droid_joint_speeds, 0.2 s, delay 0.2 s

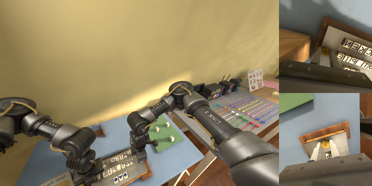R joints 91 6 -113 115 -68 -8 99, 391 -65 56, -1 0 -100, -99 -13 1, 27. L joints 92 19 -120 134 -68 -17 -140, 339 173 56, -1 3 -100, 32 -95 -3, 26. Torso joints 808. Base. Camera 138 -17 666, 83 -16 -54, -19 -98 0

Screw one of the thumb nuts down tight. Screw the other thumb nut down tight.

[0.00, 0.00, 0.00, 0.00, 0.00, 0.00, -0.01, 1.00, 0.00, 0.00, 0.00, -0.01, 0.00, 0.01, 0.00, 1.00, 0.000, 0.000, 0.000, 0.00]
